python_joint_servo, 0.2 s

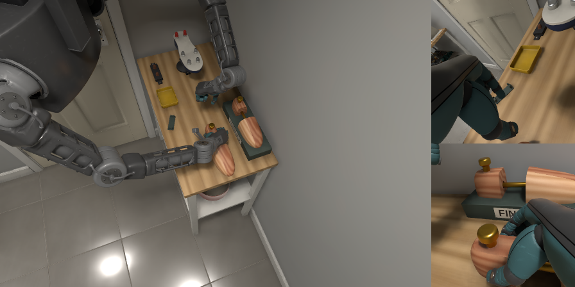R joints 23 -1 -47 52 72 -36 -18, 450 151 33, -37 55 -75, 83 56 1, 46, tips 15 12 125, 21 72 125, 4 74 125, -12 74 121. L joints 88 34 -126 89 -63 80 40, 400 217 169, 0 1 -100, 100 -8 0, 26, tips 15 -18 124, 15 -75 125, 6 -43 74, -10 -41 66. Torso joints 631. Base. Camera 558 -513 1108, -7 49 -87, 98 21 4
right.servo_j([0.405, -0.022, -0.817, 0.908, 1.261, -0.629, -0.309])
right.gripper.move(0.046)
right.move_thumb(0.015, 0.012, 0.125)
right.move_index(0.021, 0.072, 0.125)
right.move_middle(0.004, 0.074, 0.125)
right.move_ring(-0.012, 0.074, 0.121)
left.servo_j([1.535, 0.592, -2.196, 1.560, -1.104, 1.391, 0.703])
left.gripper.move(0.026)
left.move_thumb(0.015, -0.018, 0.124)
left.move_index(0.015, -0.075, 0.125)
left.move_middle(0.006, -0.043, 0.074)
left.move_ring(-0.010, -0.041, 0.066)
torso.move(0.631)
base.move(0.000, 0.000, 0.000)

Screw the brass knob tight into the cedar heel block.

right.servo_j([0.409, -0.025, -0.816, 0.901, 1.268, -0.635, -0.320])
right.gripper.move(0.031)
right.move_thumb(0.016, 0.036, 0.121)
right.move_index(0.021, 0.060, 0.122)
right.move_middle(0.005, 0.067, 0.124)
right.move_ring(-0.012, 0.070, 0.120)
left.gripper.move(0.027)
left.move_index(0.016, -0.075, 0.125)
